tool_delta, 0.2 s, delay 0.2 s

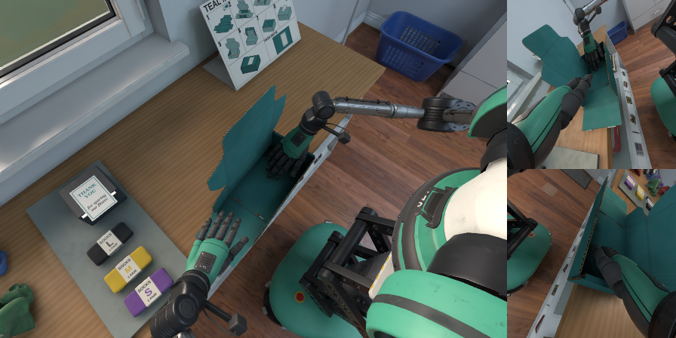R 168 755 432, 16 97 16, -75 23 -63, 32, tips 55 104 74, 27 143 97, 5 159 96, -18 145 98, -40 123 85. L -57 667 100, 5 99 14, -31 15 -94, 28, tips 58 -103 73, 27 -142 98, 4 -151 104, -18 -145 97, -39 -119 89. Base. Camera 1545, 3 89 46, 100 -3 0

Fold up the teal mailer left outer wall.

R502497520512503500485i500497504m497475524r500496504l500499501 L471456501503500497501t497500501i500499498m500499498r500500500l499496496 B500500500
